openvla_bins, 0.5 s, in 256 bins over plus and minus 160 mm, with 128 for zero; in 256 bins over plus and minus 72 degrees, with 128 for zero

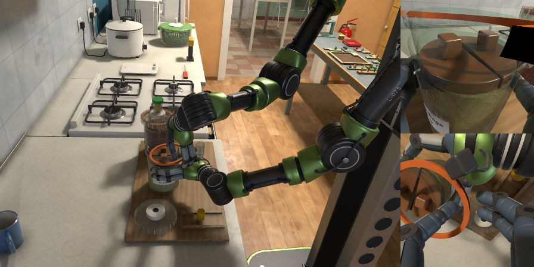R -64 79 1001, -7 77 64, 63 53 -57, 24, tips 0 -21 145, 12 20 146, -12 20 146. L -118 99 1107, -91 -13 40, 41 -45 79, 99, tips 0 57 145, 12 -59 147, -12 -59 147. Base. Camera 774, 6 -85 -53

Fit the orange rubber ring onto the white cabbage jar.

128 131 131 128 128 128 47 128 128 128 128 128 128 128 128 128 128 128 128 128 128 128 170 128 128 128 128 128 128 128 128 128 128 128 128
